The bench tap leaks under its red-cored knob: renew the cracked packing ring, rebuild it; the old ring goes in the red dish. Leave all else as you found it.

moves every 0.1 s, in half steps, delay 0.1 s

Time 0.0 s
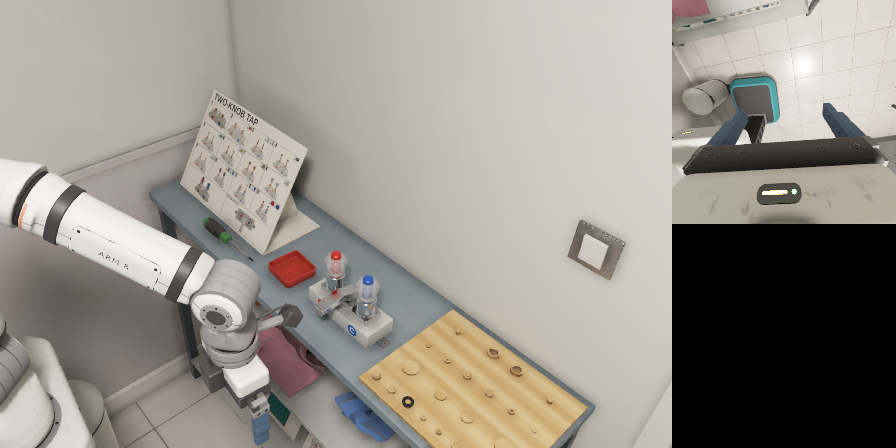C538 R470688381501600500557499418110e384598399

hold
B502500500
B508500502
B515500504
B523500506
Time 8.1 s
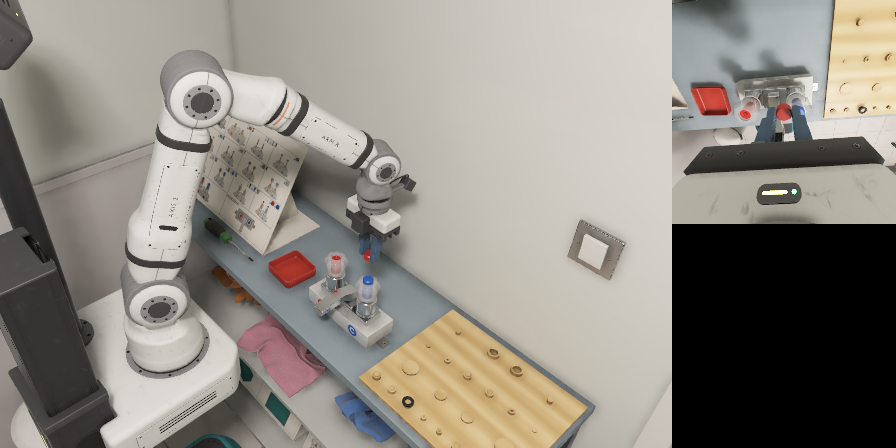C538 R523707490499600500565501424022e451601463

R590552442
R587558444
R586562446
R586564446
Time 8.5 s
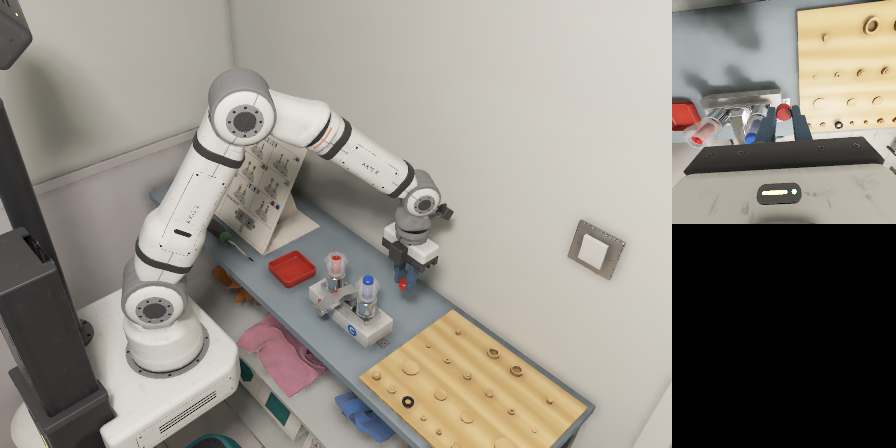C538 R542716478499600500565500424022e468608462

R587564444501500498500
R586564446
R579566449
R571568456
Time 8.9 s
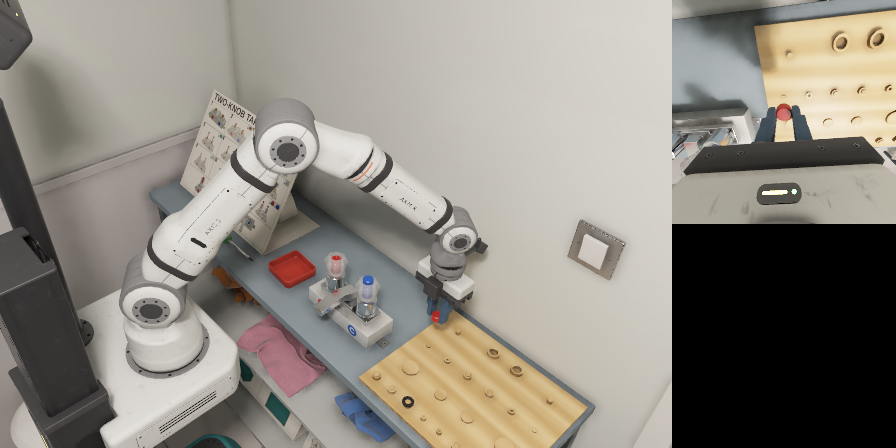C538 R561731466499600500565501424022e485620458

R552568468
R533566480
R515556490
R507542497
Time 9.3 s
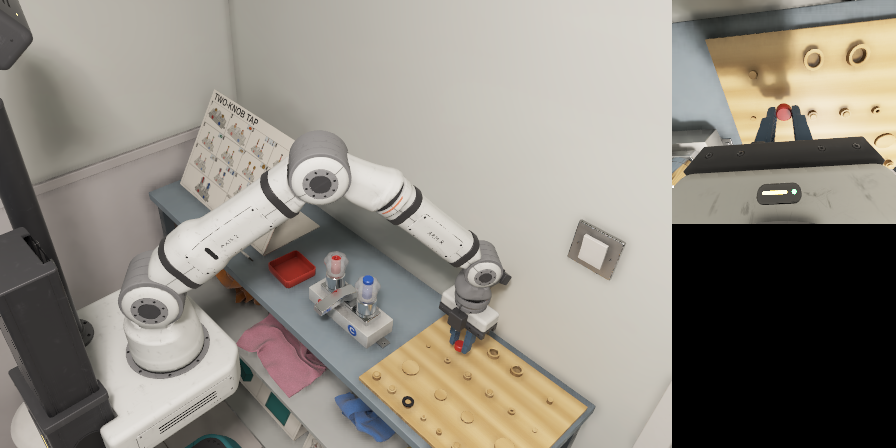C538 R572744459499600500565501424022e497631455

R500524500
R499512502
hold
hold
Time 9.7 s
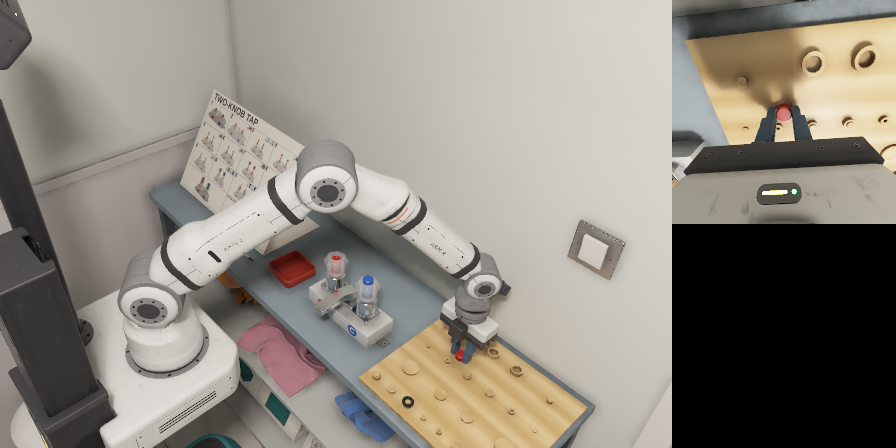C538 R573749458500600500565500424022e500634455

R500500500
hold
hold
R500500500
R500500500500500500510
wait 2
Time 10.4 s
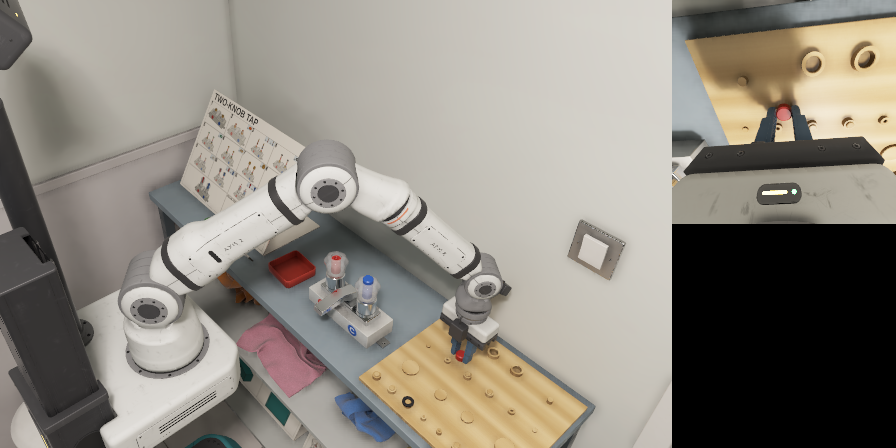C538 R573749458500600500565500424022e500634455

hold
hold
hold
R499492502
R496480502
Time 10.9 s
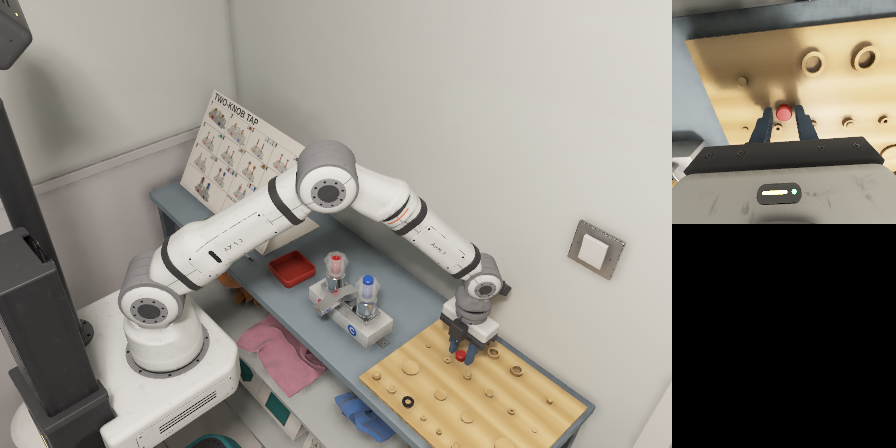C538 R573750458500600500565500424032e500634455

R488458509500496500500
R475440518500492500516
R457428533500486500500
R439426543500482500500
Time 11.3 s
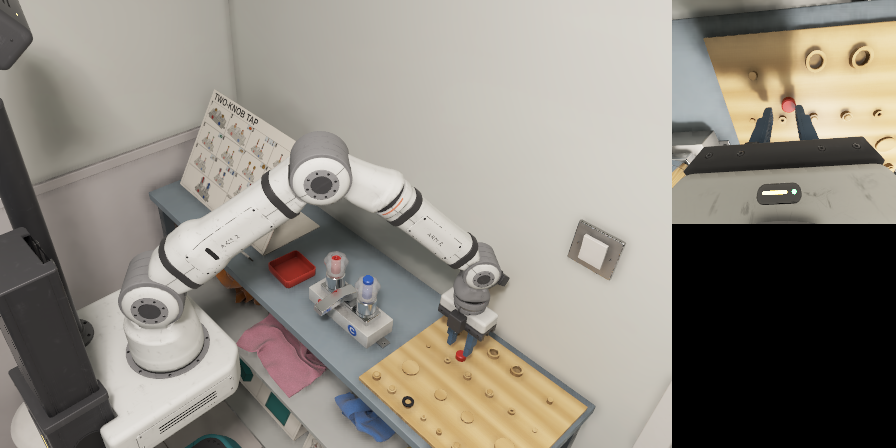C538 R571742460500600500567500426032e496629456

R429430553500478500500
R421434558500476500500
R419436561500476500500
R418436560501476503500
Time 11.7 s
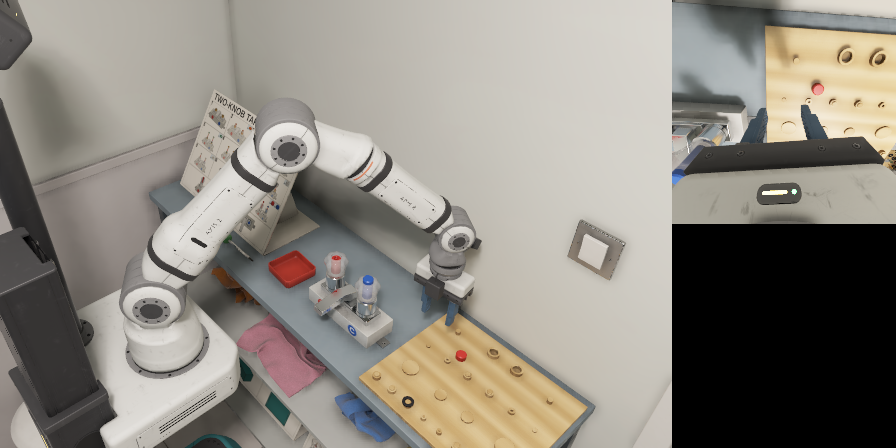C538 R557728470501600500577499436048e482617460

R417440562501474503500
R417446562501474503500
R413456564500474500500
R412470566500472500500
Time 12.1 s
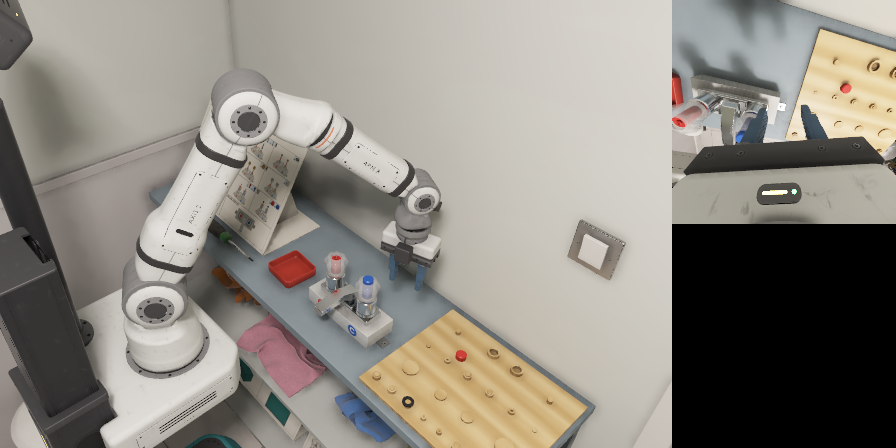C538 R541716483500600500587500451048e465607463

R408486569502472501500
R406496572501472503500
R403500573501470503500
R403502573500470500500
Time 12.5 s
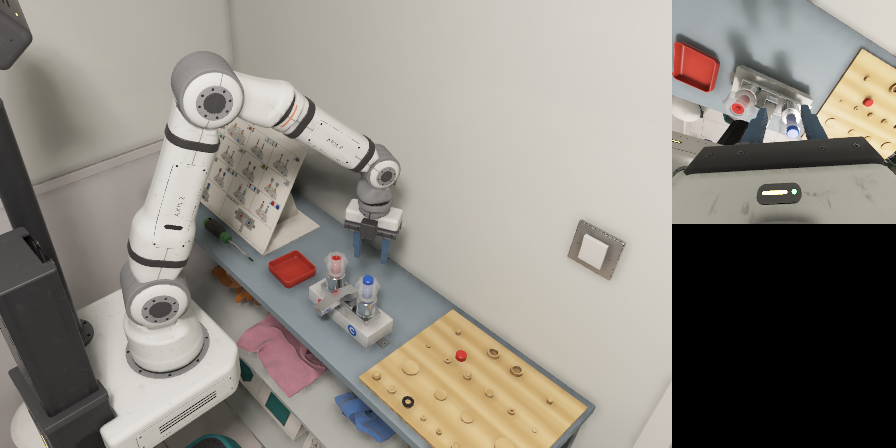C538 R522712496500600500595500468048e452601466

R404506571500470500500
R404508571502472501500
R407514570501472503500
R407520570502472501500
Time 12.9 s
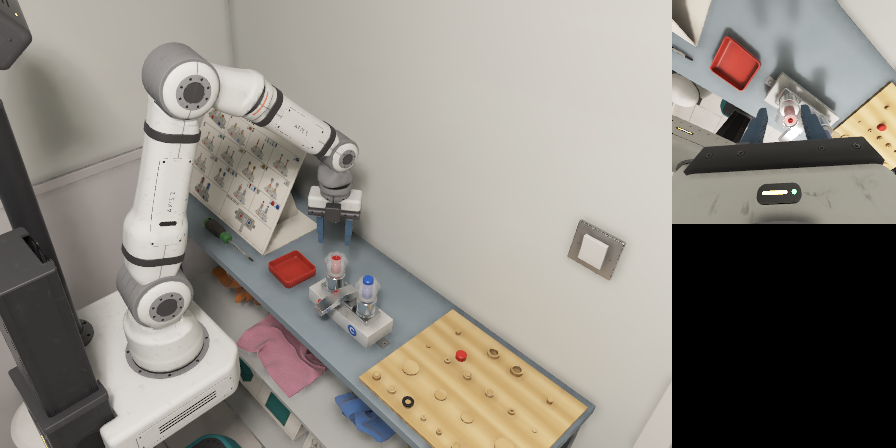C538 R502713511501600500599499489048e442599467

R407528570502470501500
R407530570502470501500
R407532570499472502500
R409532571499472502500
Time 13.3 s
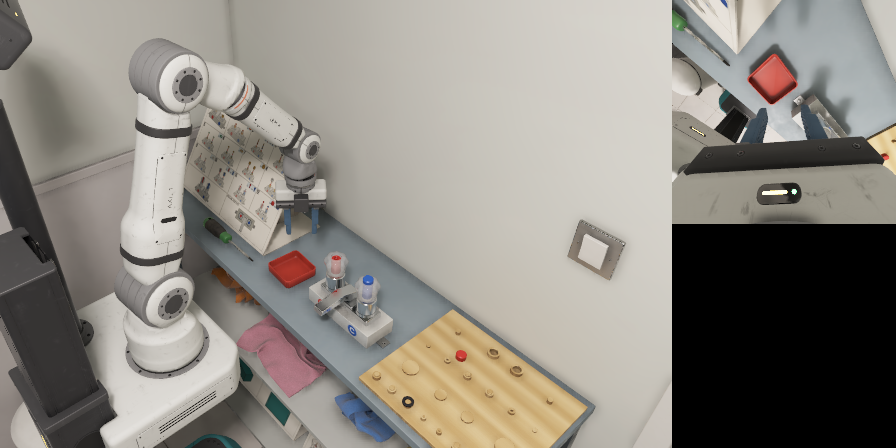C538 R484718524501600500600499509048e437599471

R407534570502472501500
R407532570502472501500
R407532570502472501500
R408532573502472501500
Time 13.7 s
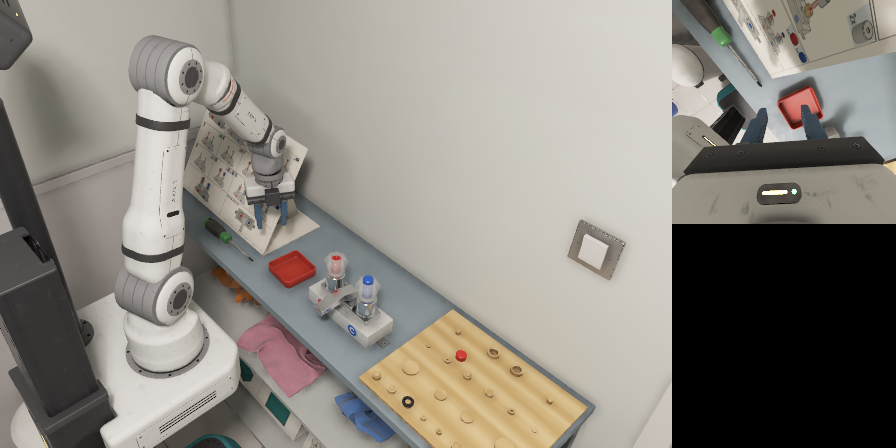C538 R465724538501600500596499528048e435601480

R407534570501472503500
R407532570501472503500
R407534570502472501500
R409532571502472501500
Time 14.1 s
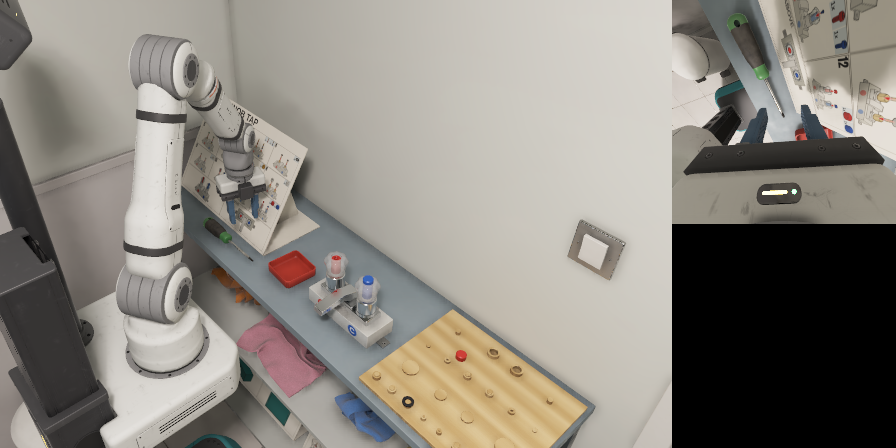C538 R446731552500600500589500547048e430604491

R416530566502474501500
R429526558502478501500
R448520541502484501500
R466512526499490502500
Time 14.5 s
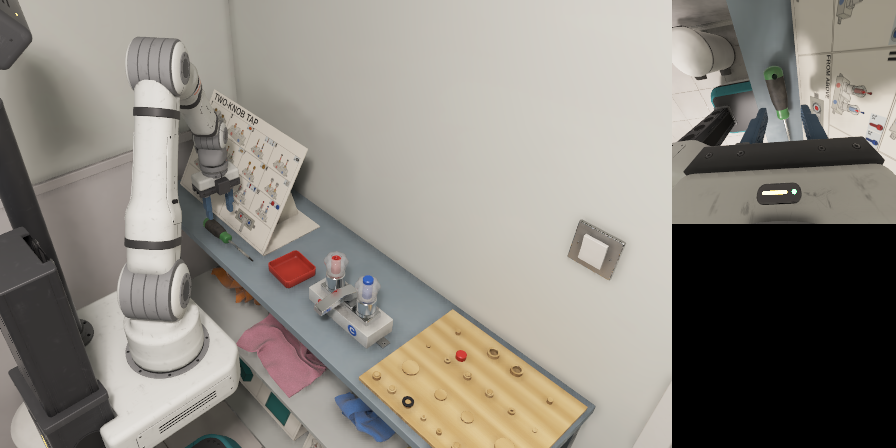C538 R429737565500600500579500562048e424609503

R485504514
R494502506500498500500
hold
hold
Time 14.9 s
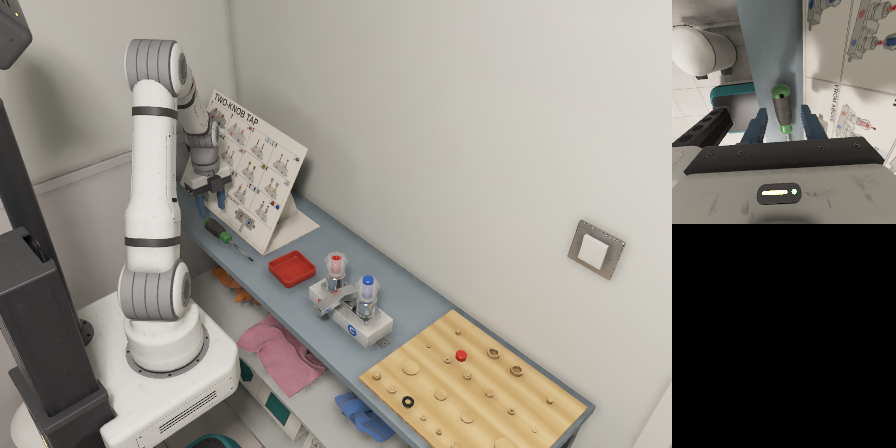C538 R424738568500600500576500565048e422611506

hold
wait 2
R501506498502498501500
R499516497502496501500
R498534496500494500500
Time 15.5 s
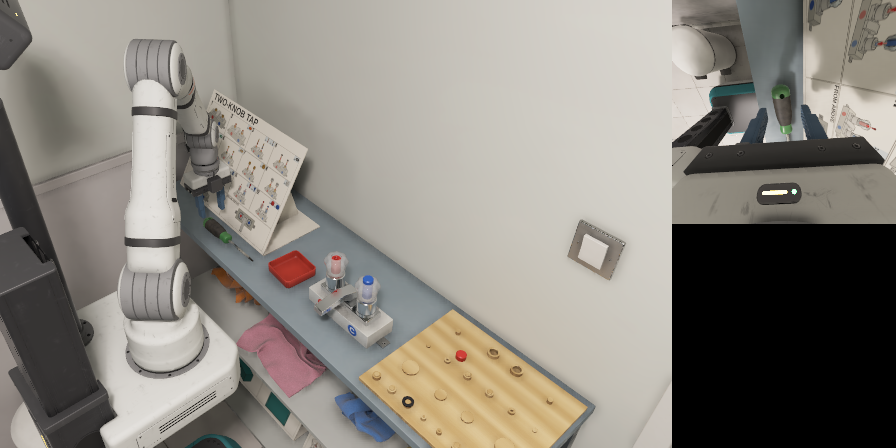C538 R424739568500600500575500566048e422611506

R496548495498494499500
R496554495500494500500
R498548496
R499532497
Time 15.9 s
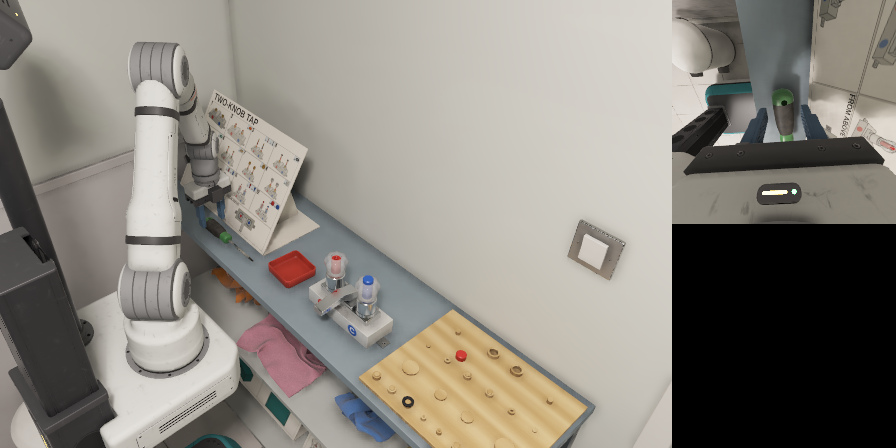C538 R424747568500600500573500569048e422615511

R500518500
R500506500500500500500
R500502500
hold
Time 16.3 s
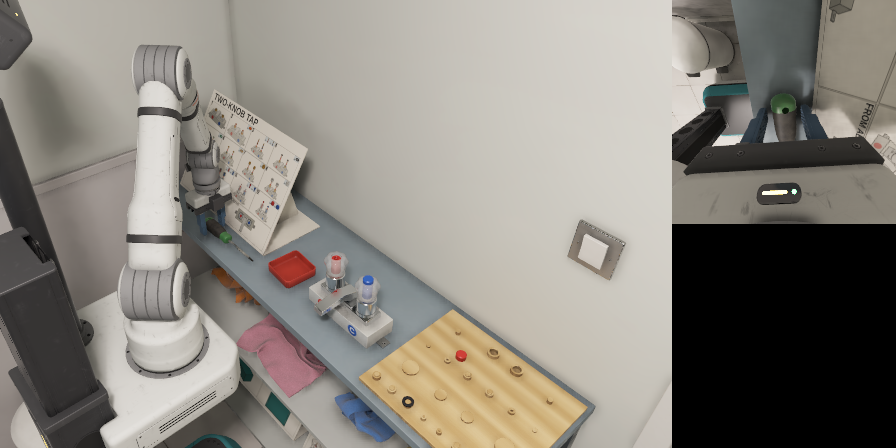C538 R424752567500600500572500569048e422617514

R500500500500500500460
R500500500500500500460
R500500500500500500460
R500500500500500500460
R500500500500500500466
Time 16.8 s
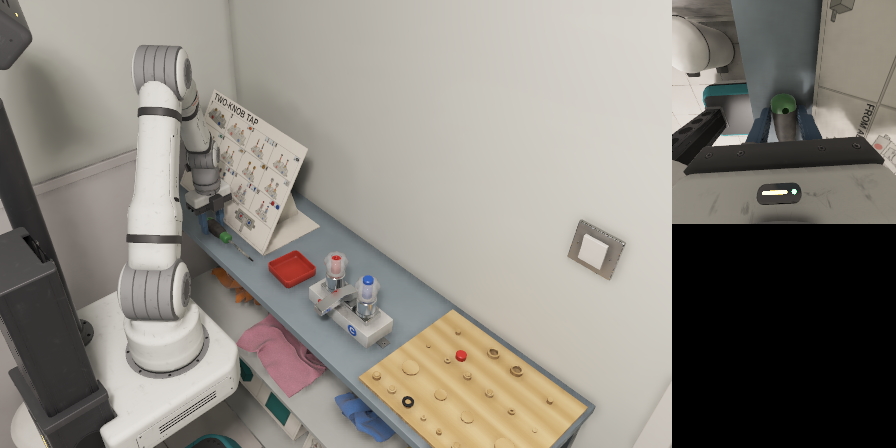C538 R424752567500600500572500569038e422617514

hold
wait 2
R501490498
R506478494500504500500
R519462483502516501500
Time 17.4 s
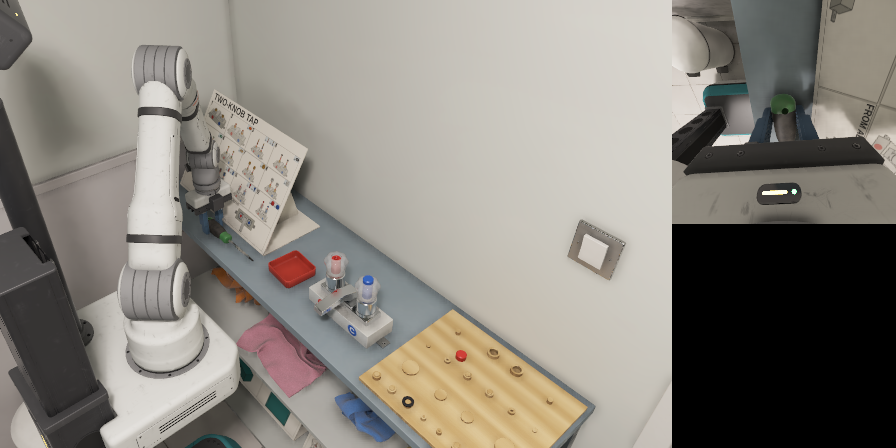C538 R424752567500600500572500569033e422617514

R536452470502530501500
R557450455502544501500
R573452443502556501500
R583458435502566501500
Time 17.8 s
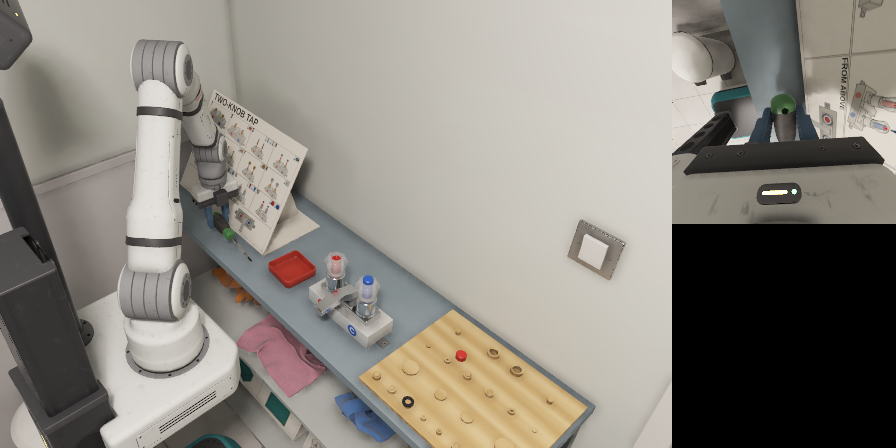C538 R430743562499600502584500555033e426611505

R586460430504570500500
R586460430504570500500
R589460429503570499500
R590460430503570499500
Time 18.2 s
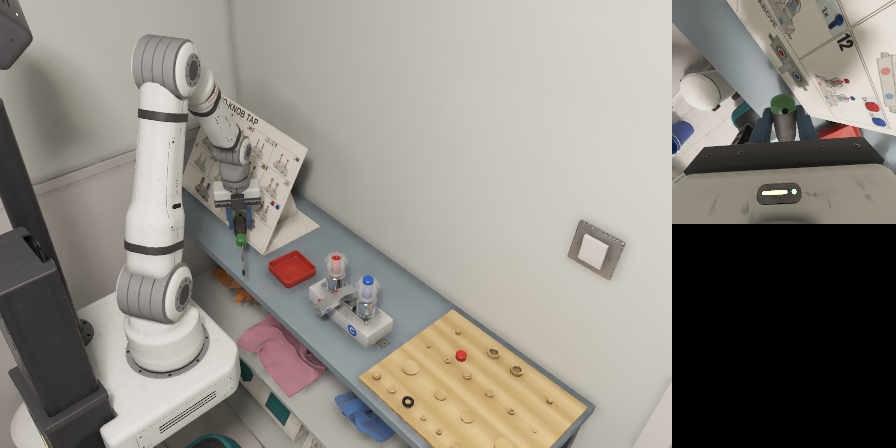C538 R448735549499600506599500510033e432604490

R590460430502570497500
R589460429502570497500
R589460429502570497500
R590462430502570497500
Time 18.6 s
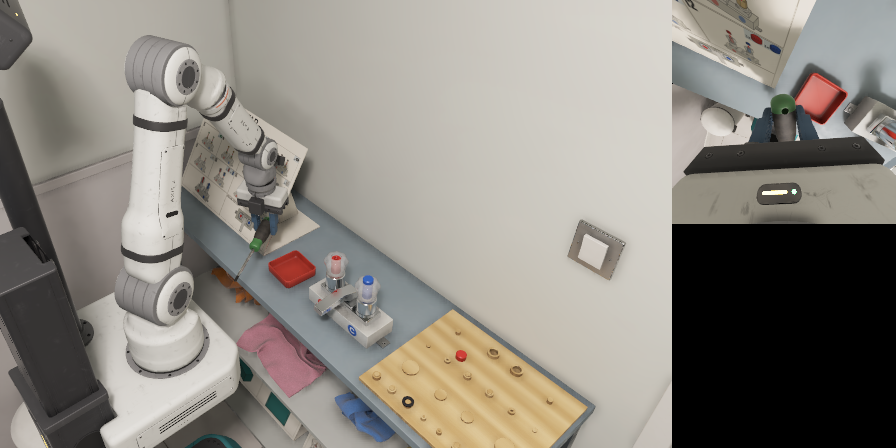C538 R466727535503600508593500462033e434599476

R591460429502570497500
R591460429501570494500
R591460429501570494500
R591462429501572494500
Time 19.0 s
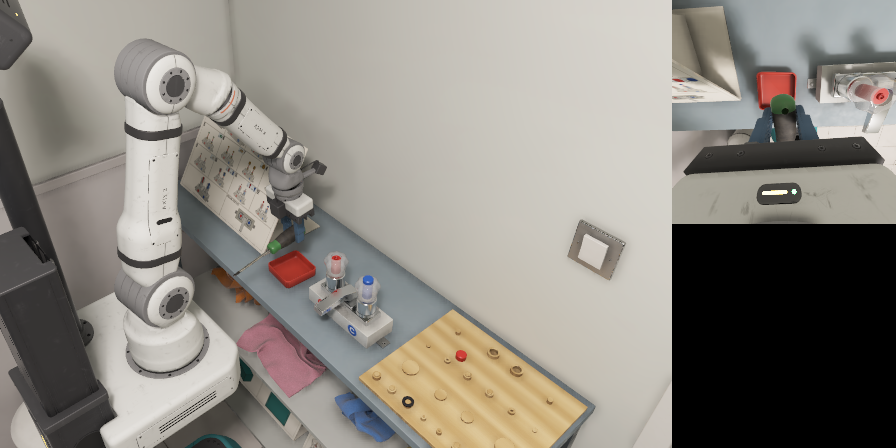C538 R484719520508599508564501423033e433597466

R592464427500572496500
R595468426499572495500
R593470425498570492500
R591468429498568487500
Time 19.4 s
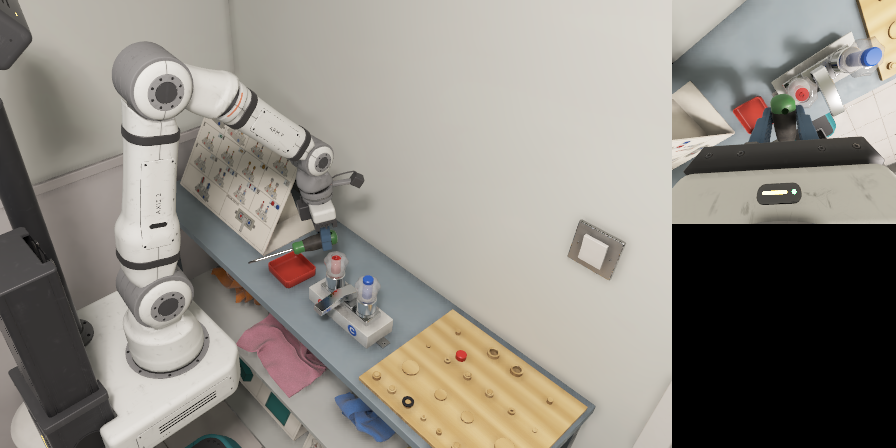C538 R502712505514599503519501402033e434597461

R587458433496564479500
R581440439492558470500
R573424443487552460500
R569412446479546453500
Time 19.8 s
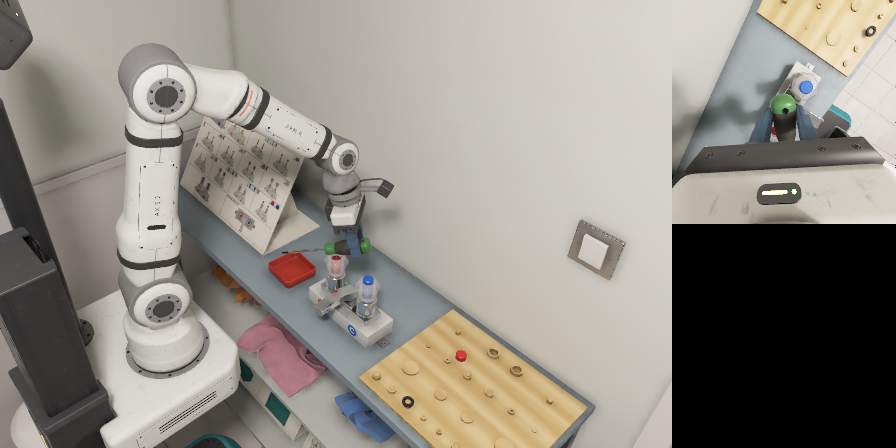C538 R519704492526596493474500403033e435597460

R567406447473542447500
R568410445467542446500
R566416444462544447500
R563432445458544449500
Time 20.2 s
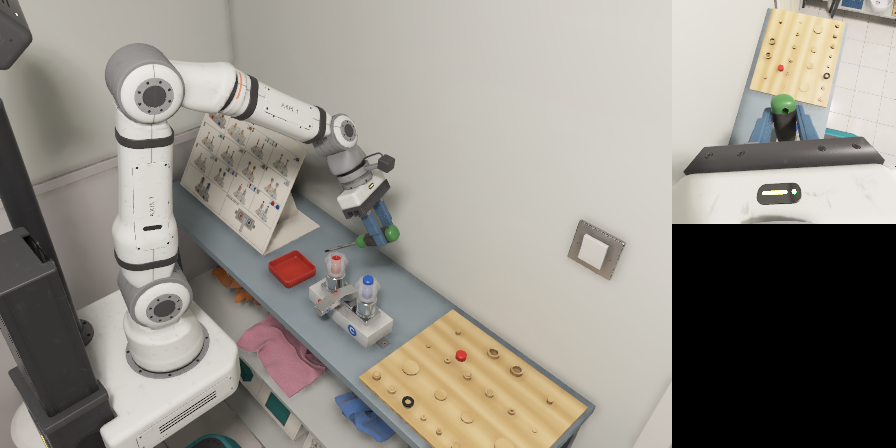C538 R532686480550580467445499416033e432596459

R561454445454544452500
R557488448454542456500
R553520450453540462500
R549554452449540468500
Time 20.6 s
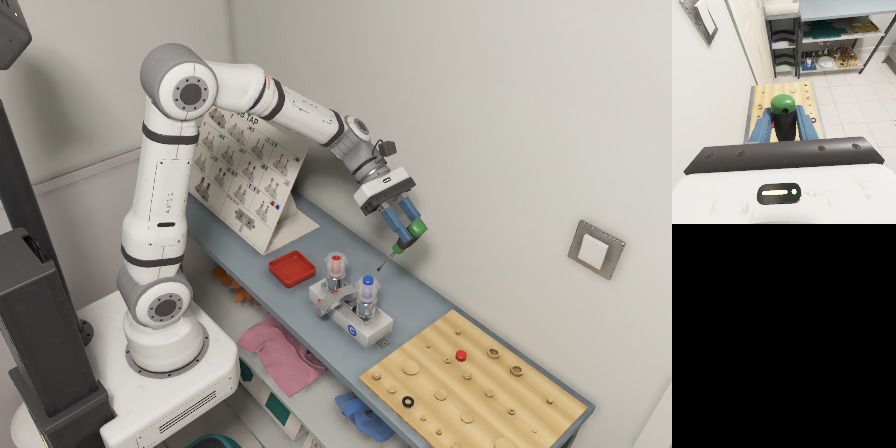C538 R544677468555548431422500437033e445600467

R544576457449538472500
R542588460451536478500
R536586463453534481500
R527578470462526486500
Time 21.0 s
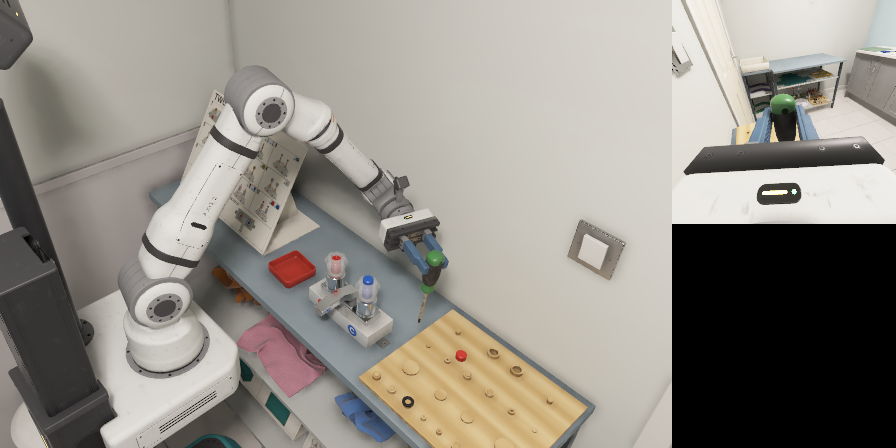C538 R553690459538511408408499461033e475617482

R519568479473518491500
R509552489486510496500
R503536495494504499500
R500520500
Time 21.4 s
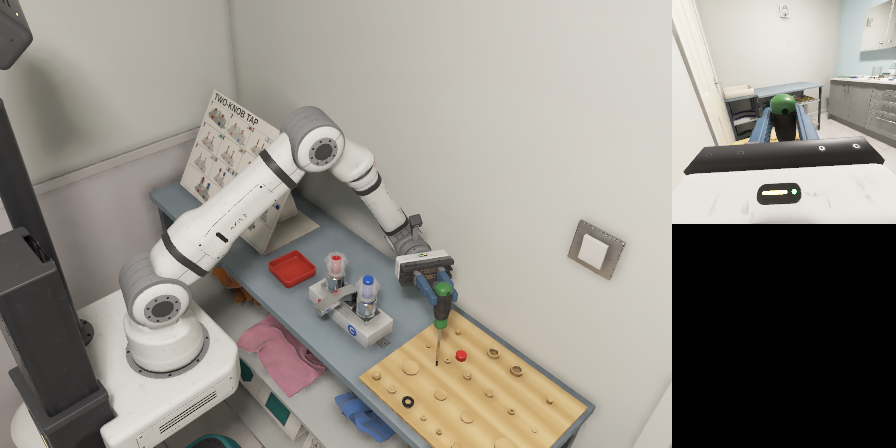C538 R558704454524489404403500476033e494637487

R500510500
R500504500
hold
hold
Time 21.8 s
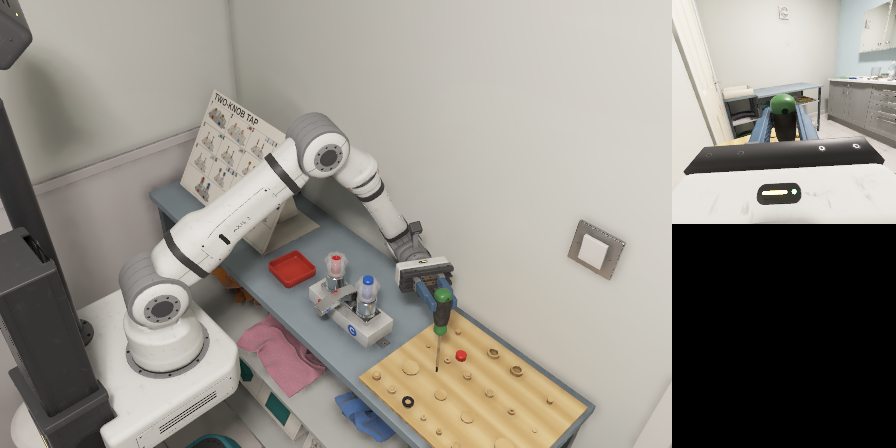C538 R558707454524488404403500476033e495639488

R500500500506500501507
R500502500514500504500
R498504499526500506500
R498506499539502509500
R498508499550502514507
